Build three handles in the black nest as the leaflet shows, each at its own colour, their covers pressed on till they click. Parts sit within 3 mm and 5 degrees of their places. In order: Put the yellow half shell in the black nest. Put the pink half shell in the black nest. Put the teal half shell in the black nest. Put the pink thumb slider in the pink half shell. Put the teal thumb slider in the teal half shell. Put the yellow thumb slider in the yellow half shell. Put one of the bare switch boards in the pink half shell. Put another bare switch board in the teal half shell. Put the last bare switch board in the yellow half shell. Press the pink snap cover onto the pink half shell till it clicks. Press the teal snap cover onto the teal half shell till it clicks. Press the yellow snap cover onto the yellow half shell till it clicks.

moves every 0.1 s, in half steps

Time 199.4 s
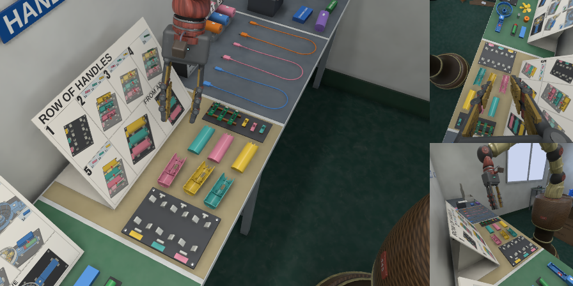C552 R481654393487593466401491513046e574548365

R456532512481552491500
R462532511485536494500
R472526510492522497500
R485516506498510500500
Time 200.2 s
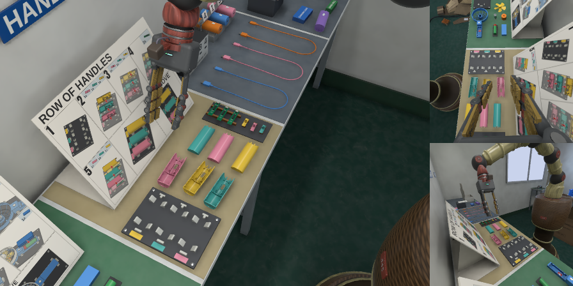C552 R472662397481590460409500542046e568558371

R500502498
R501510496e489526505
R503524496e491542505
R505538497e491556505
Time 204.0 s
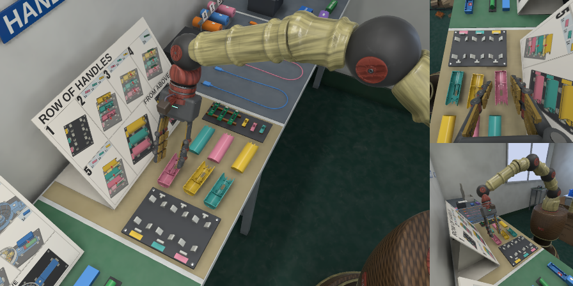C552 R473701396481590460409500542046e567594371

R507540495
R503536496
R500528498
R502516498
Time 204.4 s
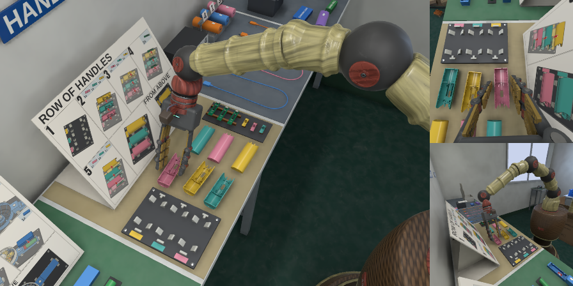C552 R474708396481590460409500542046e566597372

hold
hold
R500496498502502500487
hold
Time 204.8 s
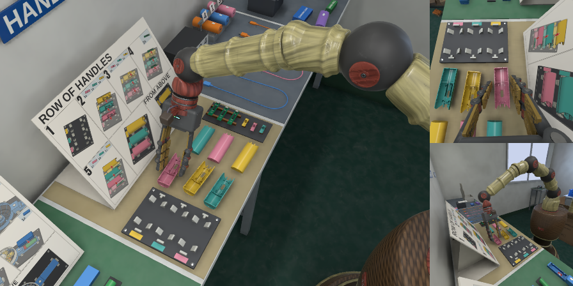C552 R474709396481590460409499542046e566597372

R501496496500500500500
R503496496
hold
hold
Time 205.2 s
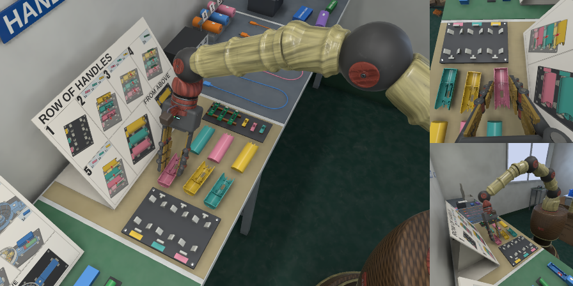C552 R474709395481590460409499542036e566597372

hold
hold
R502482498500500500496
R503466494502500502500
R508454475505500511500
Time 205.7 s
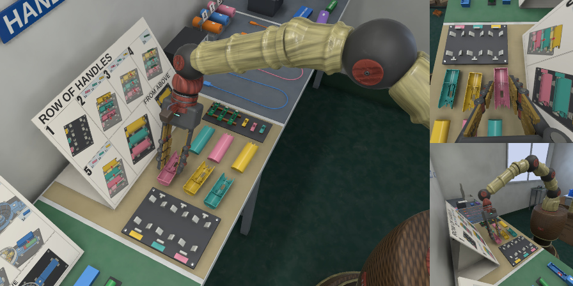C552 R474706395480590460409499542036e567595372

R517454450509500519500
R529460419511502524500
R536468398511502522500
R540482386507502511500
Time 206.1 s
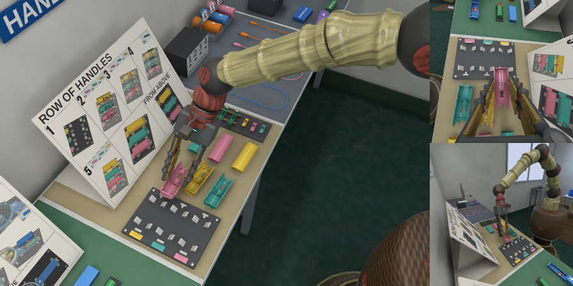C552 R479699381466588467411482543036e579579360

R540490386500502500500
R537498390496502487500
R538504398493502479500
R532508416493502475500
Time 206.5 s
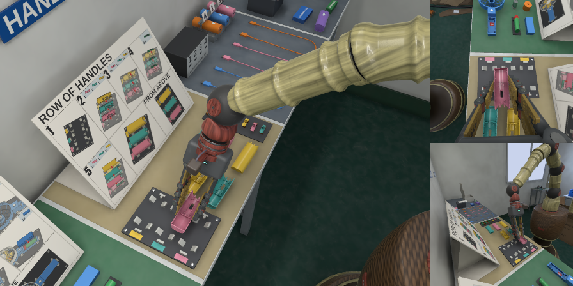C552 R487698359471590467411487545036e584572348

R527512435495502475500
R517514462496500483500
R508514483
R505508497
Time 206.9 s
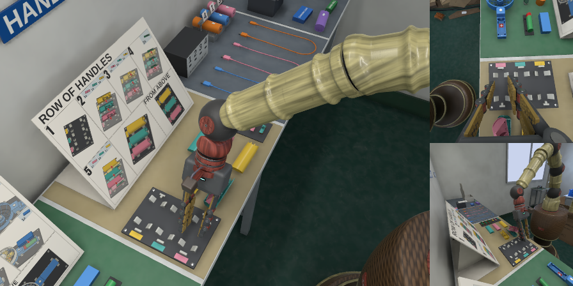C552 R490702349481592466411499546032e581572345

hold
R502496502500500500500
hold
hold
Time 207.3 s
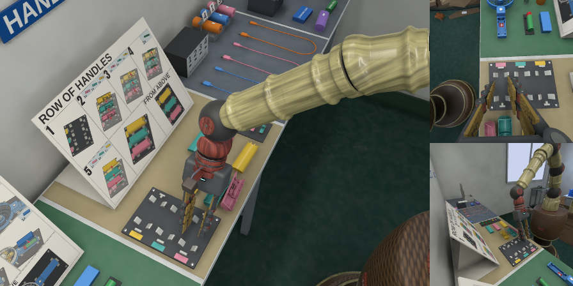C552 R490702349482592465411499545032e581572345

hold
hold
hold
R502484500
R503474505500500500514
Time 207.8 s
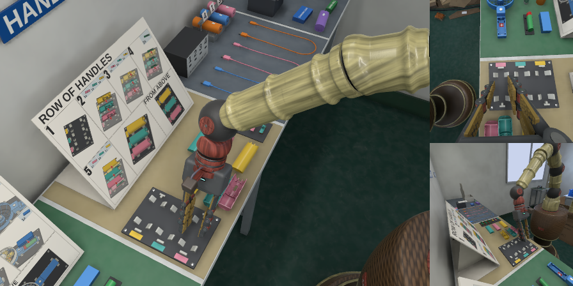C552 R490702349482592465411499545032e581572345

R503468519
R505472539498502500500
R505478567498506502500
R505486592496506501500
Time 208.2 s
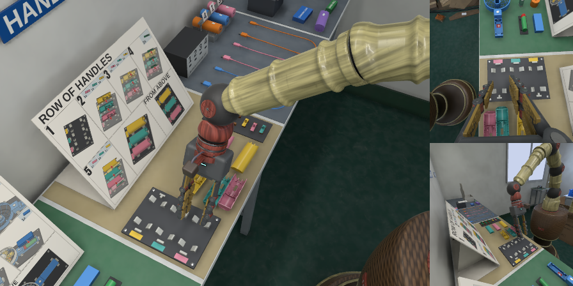C552 R490696357480592465412499547044e583571348

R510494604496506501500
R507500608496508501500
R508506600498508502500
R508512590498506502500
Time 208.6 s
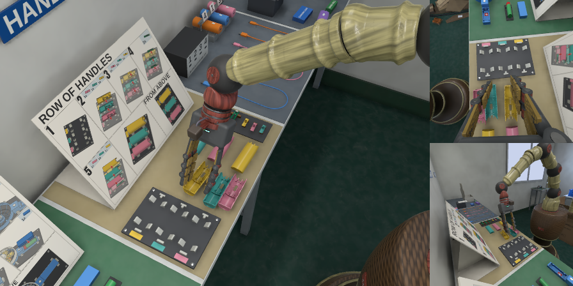C552 R491696378478590463414500551046e583575359

R506518570500504502500
R505520549500504502500
R502516527
R501514508
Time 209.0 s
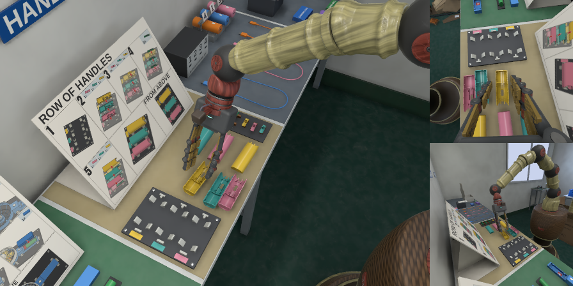C552 R492701390476589462415500553046e581579366

R500506500
hold
hold
hold
hold
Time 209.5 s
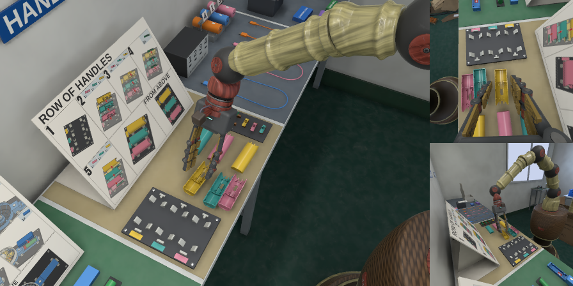C552 R492702390476590463416499554046e581580366

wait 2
R501510494
R499524492500500498500
R501534494
R500530498
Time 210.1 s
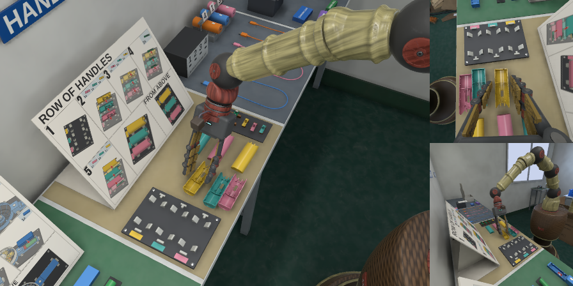C552 R492707389477590463416500553046e579582367

R502516498
hold
hold
R502496498500500500487
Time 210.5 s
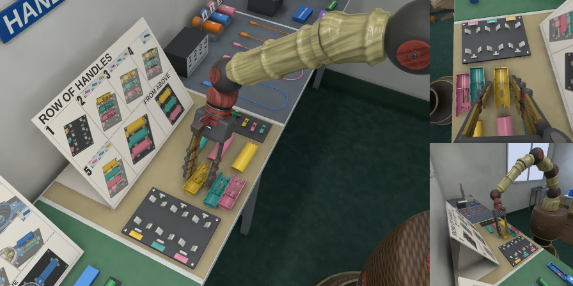C552 R492709389477590463416500554046e578583367

hold
hold
R500496498
hold
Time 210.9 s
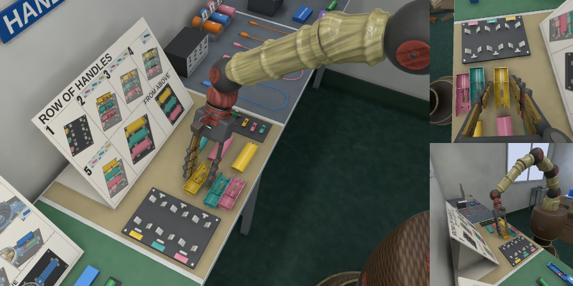C552 R492709389477590463416500554043e578583367

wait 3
R502496498500500500496
hold
hold
R500484498
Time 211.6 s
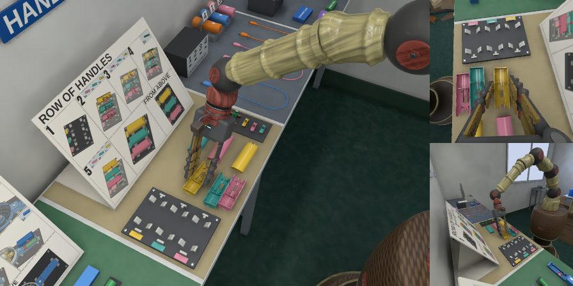C552 R492709389477590463416501554036e578583367

R499470496
R490458486502498500500
R477458475502496500500
R455464457502496498500
